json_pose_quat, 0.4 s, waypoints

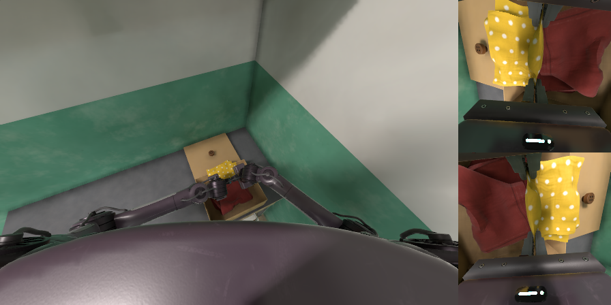R 437 -41 104, 32 22 -92, 84 38 38, 4. L 389 62 104, 37 9 -92, -84 -38 -38, 3. Base. Head 0 58. Camera 123 0 856, 53 0 -85, 0 -100 0
{"right": {"position": [0.437, -0.041, 0.104], "rotation": [0.077, 0.526, 0.827, 0.182], "gripper": 0.004}, "left": {"position": [0.389, 0.062, 0.104], "rotation": [0.144, -0.820, 0.537, -0.133], "gripper": 0.003}, "base": [0.000, 0.000, 0.000], "head": [0.000, 1.013]}

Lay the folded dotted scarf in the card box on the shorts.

{"right": {"position": [0.433, -0.043, 0.098], "rotation": [0.077, 0.526, 0.828, 0.178], "gripper": 0.001}, "left": {"position": [0.385, 0.061, 0.099], "rotation": [0.143, -0.820, 0.537, -0.133], "gripper": 0.001}}
